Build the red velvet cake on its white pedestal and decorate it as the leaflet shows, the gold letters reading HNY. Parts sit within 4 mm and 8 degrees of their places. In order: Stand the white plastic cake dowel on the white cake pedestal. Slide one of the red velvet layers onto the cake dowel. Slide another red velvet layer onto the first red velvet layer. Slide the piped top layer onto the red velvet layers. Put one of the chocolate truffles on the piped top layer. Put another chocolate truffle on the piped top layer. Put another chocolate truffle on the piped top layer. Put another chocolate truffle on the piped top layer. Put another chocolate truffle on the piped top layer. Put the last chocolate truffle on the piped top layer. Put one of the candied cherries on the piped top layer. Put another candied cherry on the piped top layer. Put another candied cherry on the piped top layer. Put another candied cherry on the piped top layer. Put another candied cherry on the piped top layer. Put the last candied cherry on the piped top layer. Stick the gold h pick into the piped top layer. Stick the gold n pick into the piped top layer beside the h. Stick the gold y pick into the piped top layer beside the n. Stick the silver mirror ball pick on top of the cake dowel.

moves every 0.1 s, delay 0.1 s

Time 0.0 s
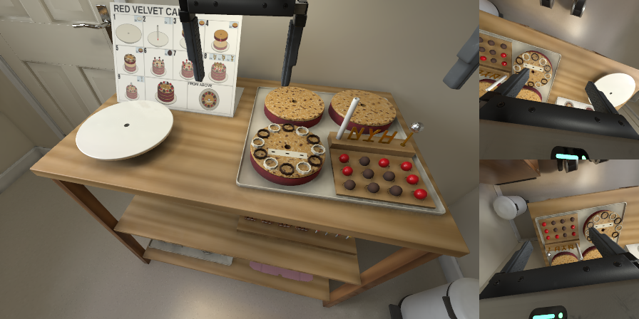C548 R577532305500600500401500511110e608480240 L500538320500600500401500511110e432499304

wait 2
R501499500500501500500
R504499499501503500500
R506498498501506500500
R509498497501508500500
R511497496502510500500
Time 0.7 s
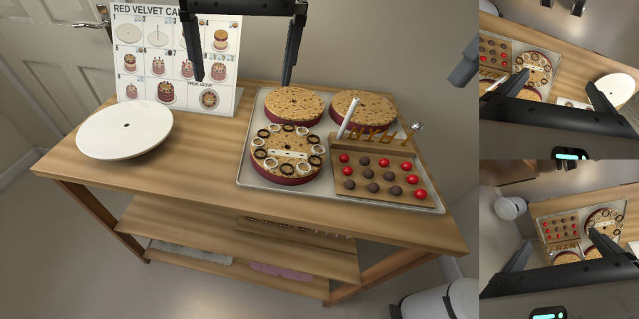C548 R579532305500600501402500517110e609480238 L500538320500600500401500511110e432499304

R513496495503511500500e503500486
R514496494503513500500e503500485
R515496493503515501500e504503484
R517497492503517502500e505505482
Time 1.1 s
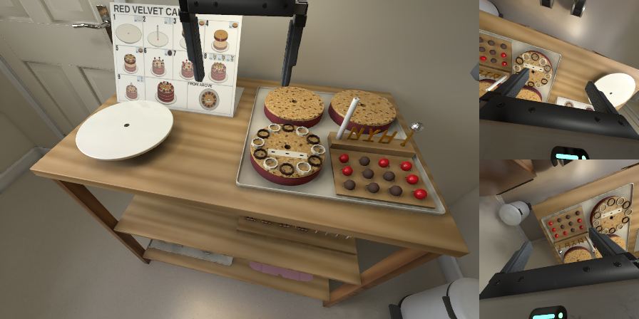C548 R584530303500600505405499533110e611481233 L500538320500600500401500511110e432499304

R519497491503519502500e506505481
R519497490503520503500e507507480
R519499489503522503500e507509479
R519500488503523504500e507511479
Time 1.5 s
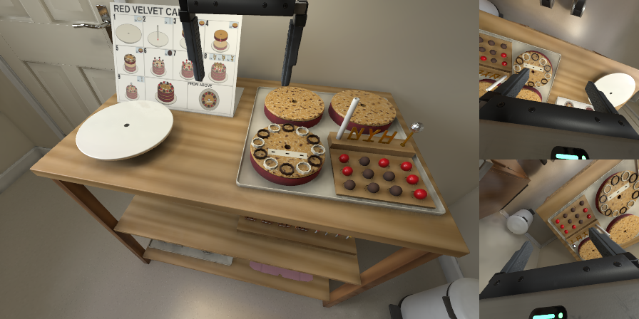C548 R593529298498599511421492561110e614484223 L500538320500600500401500511110e432499304

R518501488503523505500e508513478
R517503488503524506500e508515479
R515505489503525507500e508517480
R513507490503524509500
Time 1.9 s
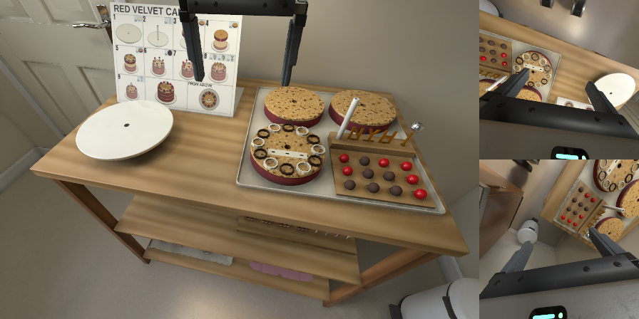C548 R600529294495599516445484582110e617489216 L500538320500600500401500511110e432499304

R511508490502524510500
R508510492501524510500e508522485
R505511494501524511500e509525489
R502512496500523512500e509527491
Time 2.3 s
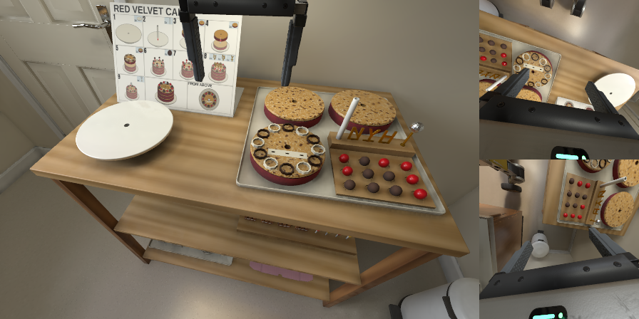C548 R605534289487596524487475596110e622502207 L500538320500600500401500511110e432499304

R499513498500522512500e508526495
R495513501499522512500e508527498
R492512503498521512500e508527502
R489512505497519512500e507524506
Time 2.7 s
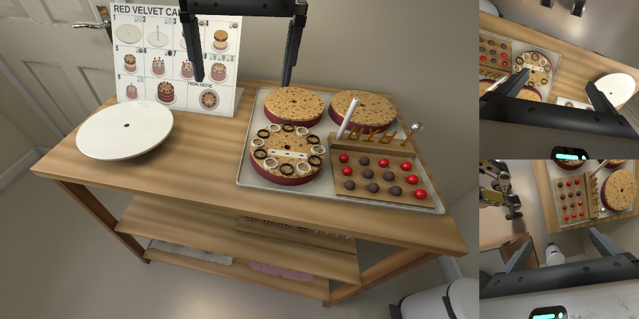C548 R604539289479593529521475595110e625511205 L500538320500600500401500511110e432499304

R486510507497518512500e507524509
R483508508496517512500e507523512
R481507510496516511500e506519515
R479506510495515509500e506517517
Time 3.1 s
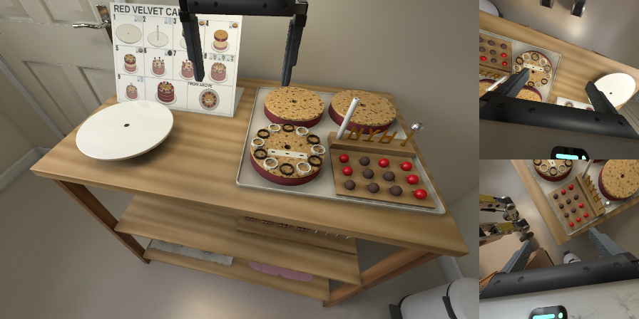C548 R597544292469590532553488584110e628523210 L500538320500600500401500511110e432499304

R478503510495514508500e505512519
R477501511495513507500e503508520
R477500510495513506500
R477500509495513505500
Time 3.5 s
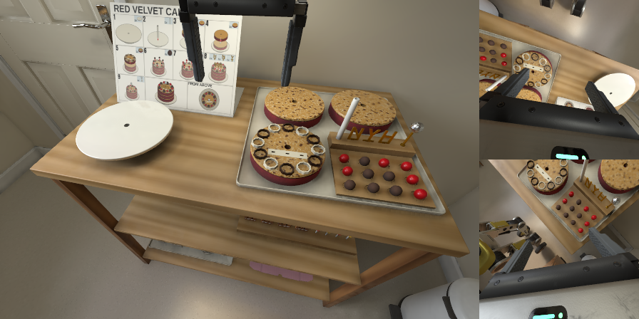C548 R587544297466588532570501572110e630527220 L500538320500600500401500511110e432499304

R478498508495513504500e500501522
R479497507495512502500e500494520 Le499498500
R480496506496512501500e499490518 Le499499499
R480495506496514500500e498488519
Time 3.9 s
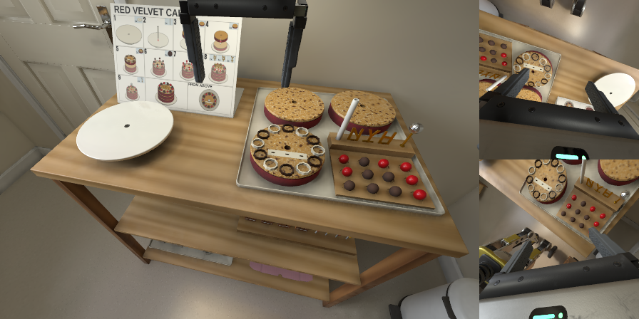C548 R579545300467589531581509558110e630527228 L500538320500600500401500511110e432499304

R481495505496515499500e498487519
R485495504497513499500e497485515
R489496502498512498500e497483510
R491495502499513498500e496484510
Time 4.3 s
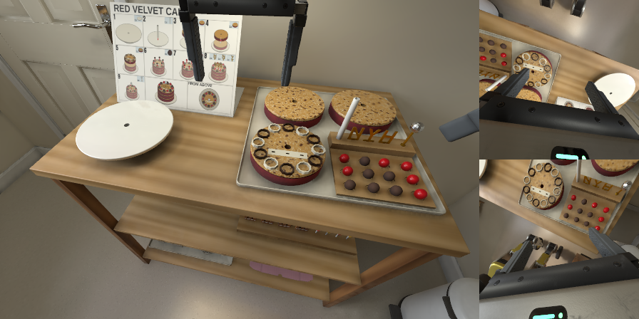C548 R572542302474591532590511541110e629522234 L500538320500600500401500511110e432498304

R492496502500513498500e496485508
R494496501500512497500e496485507
R496496501500512497500e495482505
R498496500500512497500e496484503
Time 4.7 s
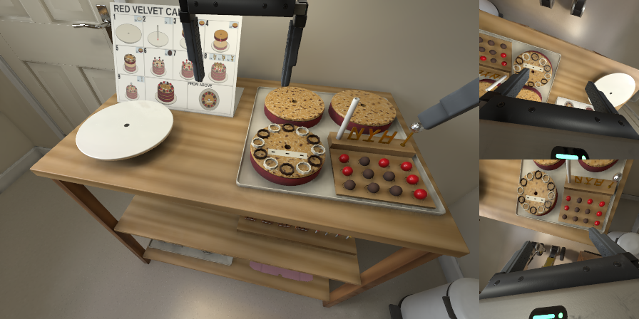C548 R568540302486592536598507520110e627512238 L500538320500600500401500511110e432498304

R499496500501511497500e496486502
R500496500502510498500e495487501
R500496500502509498500e496487499
R501497500501509498500e497488499
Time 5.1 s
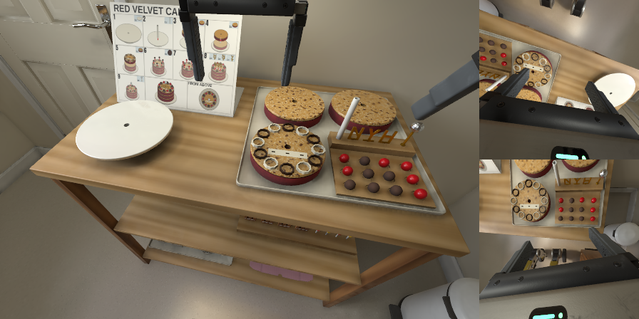C548 R568538303496592539600503504110e625506238 L500538320500600500401500511110e432498304

R501498500501508498500
R501498500501506499500e497492499
R502498500501505499500
R502498500501504499500
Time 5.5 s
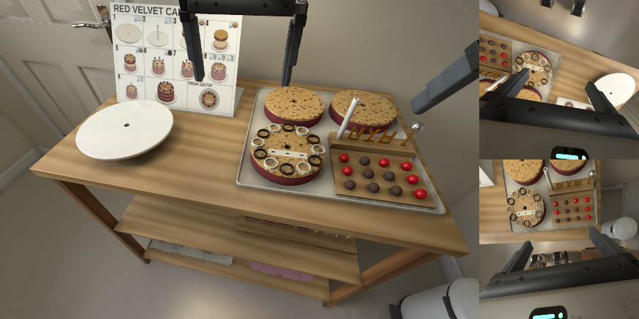C548 R568537302502591541600501494110e624503238 L500538320500600500401500511110e432498304

R501499500501503499500
R500499500e499496498
hold
hold
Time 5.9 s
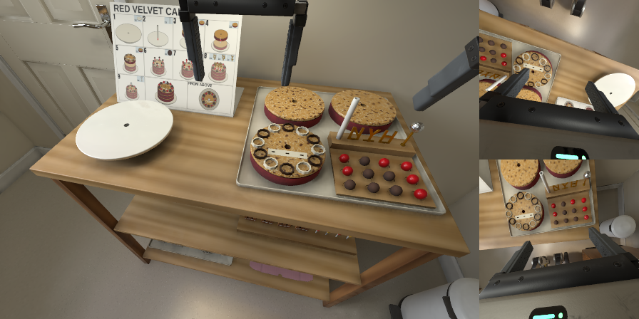C548 R568537302505591542599500489110e623501238 L500538320500600500401500511110e432498304

hold
B501500500
B510500500
B524500500
B535500499
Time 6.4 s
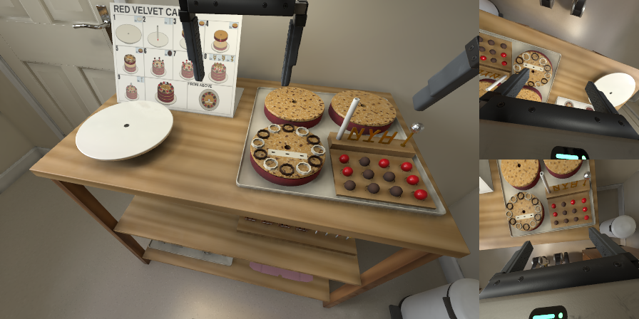C548 R568536303505591542599500489110e623501241 L500537320500600501401500511110e432498307

B535500499
B525500500
B509500497
B499500486
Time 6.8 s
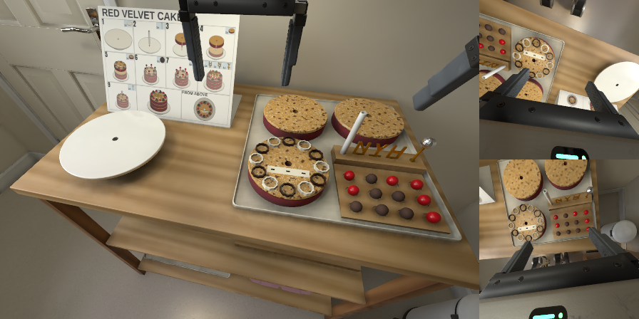C549 R568537302505591542599500489110e623501237 L500538320500600500401500511110e432498303

B497500468
R502500499 B499500452
L502501501 B500500443
B501500441
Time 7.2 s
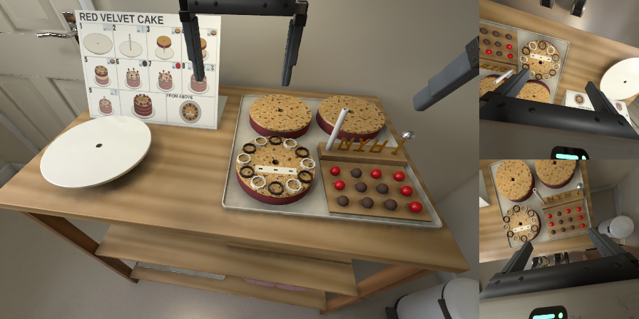C548 R569537302505591542599500489110e623501238 L500538320500600500401500511110e432498304

B501500445
R500500500500501500500 B500500456
B500500472
R499499500500500500500
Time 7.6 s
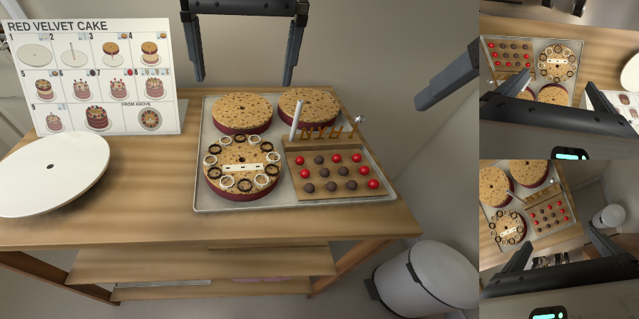C548 R569537302505591542599500489110e623502238 L501538320500600500401500511110e432498304

R498500501 L498500501
hold
hold
hold
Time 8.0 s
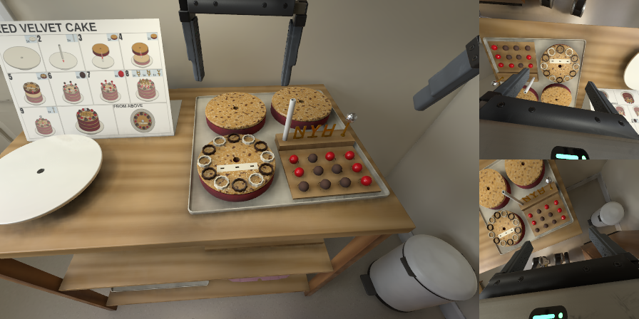C548 R569537302505591542599500489110e623501238 L500538320500600500401500511110e432498304

L502501502500497500500
L503503504499492500500
L506506507498485500500
L509508510497478500500
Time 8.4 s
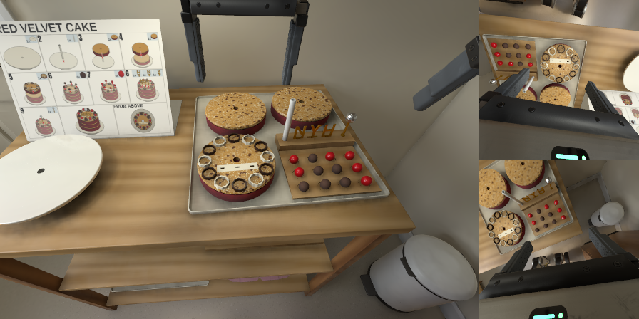C548 R569537302505591542599500489110e623501238 L501538321500600500400500505110e433499304

L511510511497474500500
L511510512497473499500
L511510512497473498500
L512510512497472498500
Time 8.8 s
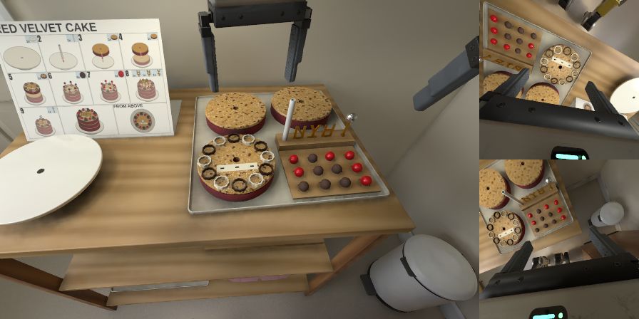C548 R569537302505591542599500489110e623501238 L505542326501600495405500469110e437500306

L512510512497472498500
L512510513498473498460e508501501
L512509513498473498460
L512509513498473497460
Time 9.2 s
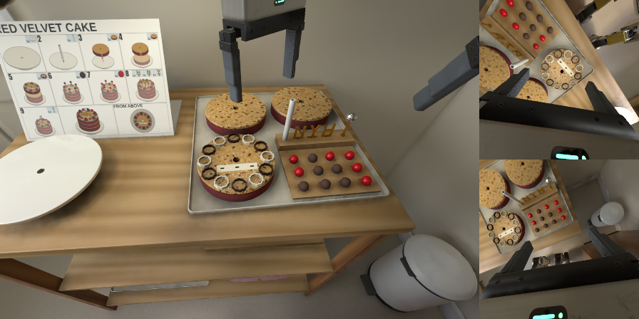C548 R569537302505591542599500489110e623501238 L511547332508599492430500428095e442502307

L512510513499472497460
L512510513499472497500
L512510513499473497500
L512510514499473497500
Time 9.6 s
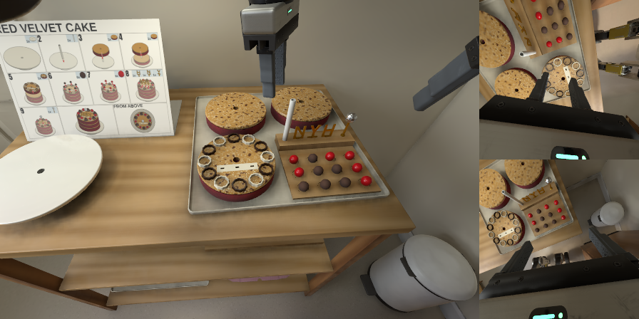C548 R569537302505591542599500489110e623501238 L516551337514599494461500408040e444503307

L512509514500473496500
L512509514500473496500
L511510514500473497500
L511510515501472497500
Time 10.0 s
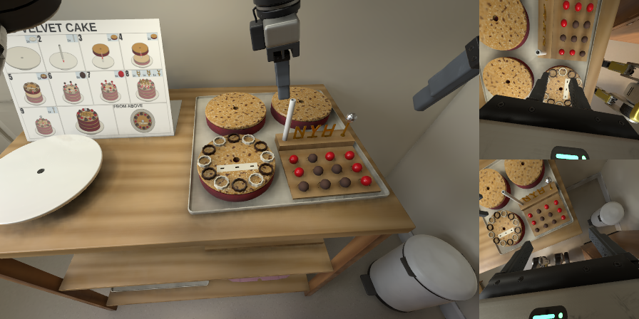C548 R569537302505591542599500489110e623501238 L521555343520598500502500400040e447505308

L512510515501472497500e509498498
L511510515501472497500
L511509515502472497500
L510509514502472497500
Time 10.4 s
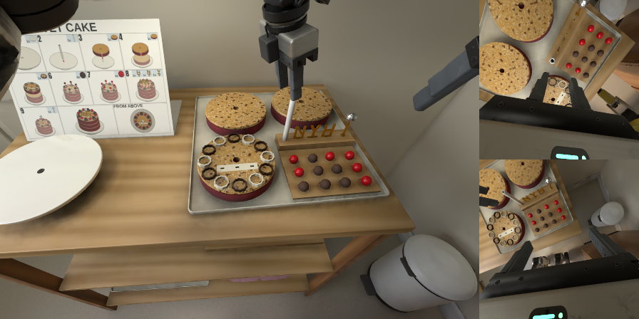C548 R569537302505591542599500489110e623501238 L527560351522597512548500412040e453505308

L510509514502473497500
L509508513503476497500
L506506510502483498500
L504503506501490499500
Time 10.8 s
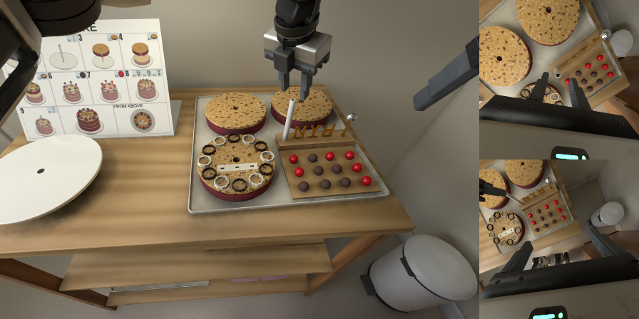C548 R569537302505591542599500489110e623501238 L531564356520595523577500436040e459506307

L502502503501495500500
hold
hold
hold
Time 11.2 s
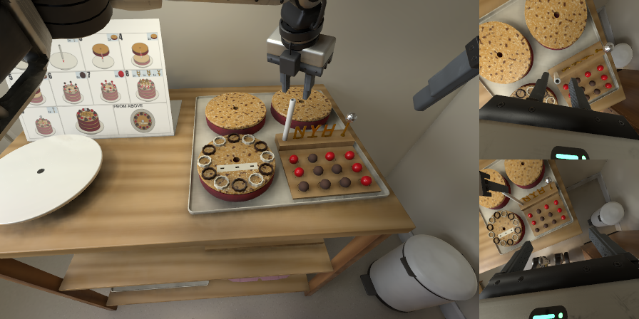C548 R569537302505591542599500489110e623501238 L532565357518595526581500442040e460506307

L499504500
L499509499
L499516499
L499520500
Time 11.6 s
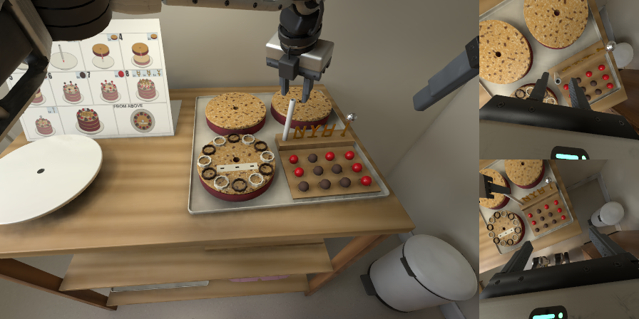C548 R569537302505591542599500489110e623501238 L531569357518595526581500441040e460507307

L499520500
L500518499
L500512499
L500506500500500500469
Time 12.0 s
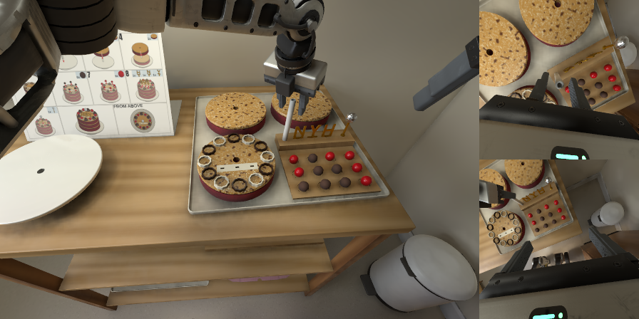C548 R569537302505591542599500489110e623501238 L531576357518595526581500442040e459510308

L500503500
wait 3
L500500500500500500495
L500499500
L500496500
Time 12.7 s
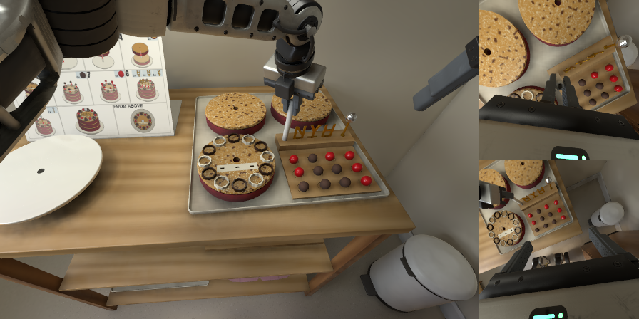C548 R569537302505591542599500489110e623501238 L531577357518595525581500442013e460511308

L500492500
L500485500
L500479501
L500475501
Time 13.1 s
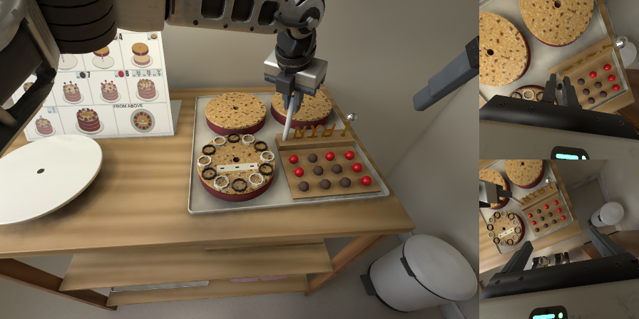C548 R569537302505591542599500489110e623501238 L531572357518595525581500442013e459508307

L499475500
L491477499500499500500
L481480499500497500500
L467486498499493500500e471482496
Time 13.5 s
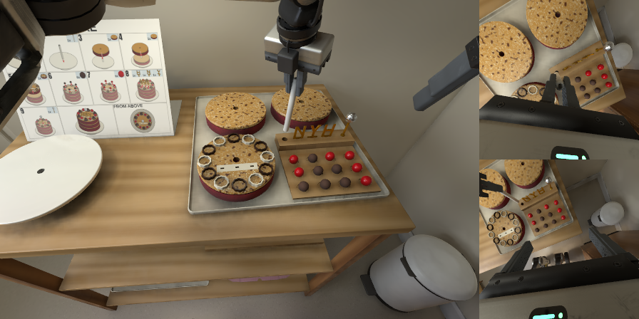C548 R569537302505591542599500489110e623501238 L528562357518595526582500443013e455503306

L455492497499490500500
L446495497500488500500
L442497496500487501500
L442500496499486501500
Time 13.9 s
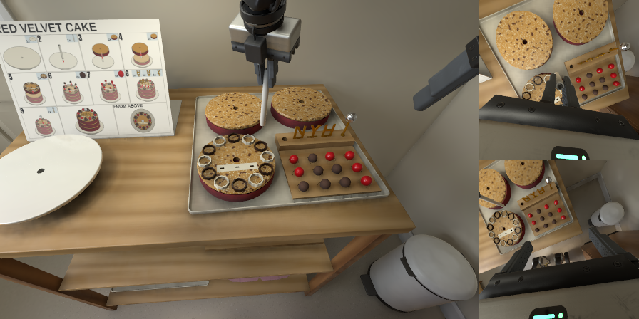C548 R569537302505591542599500489110e623501238 L508558356514595528590500456013e436496303

L443502496499486500500
L446505497499488500500
L451507497500490501500e466498486
L464507497500492501500e477498489
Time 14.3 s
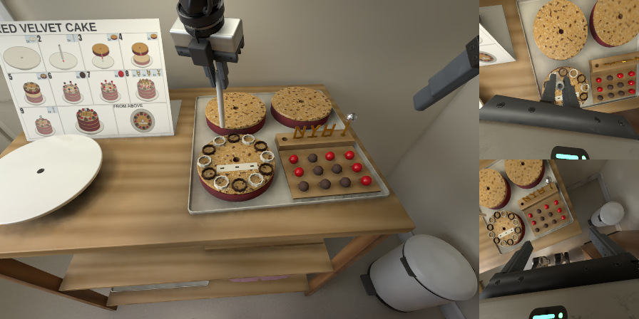C548 R569537302505591542599500489110e623501238 L484559354508595530597499474013e418494297

L478505498e485500493
L490503500500498500500
L497501501500499500500
L500500500
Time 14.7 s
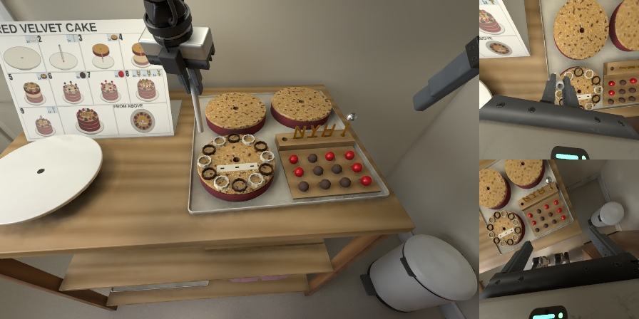C548 R569537302505591542599500489110e623501238 L475561353506595531598500480013e414494296

hold
L500500500 B500500501
B500500510
B500500527
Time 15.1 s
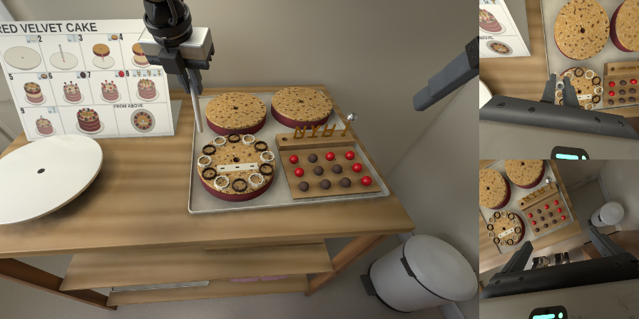C548 R568537302505591542599500489110e623501238 L475561353506595530598500480013e414494296

L499500500 B500500544
R498500501 L498500500 B500500556
B500500561
B500500558
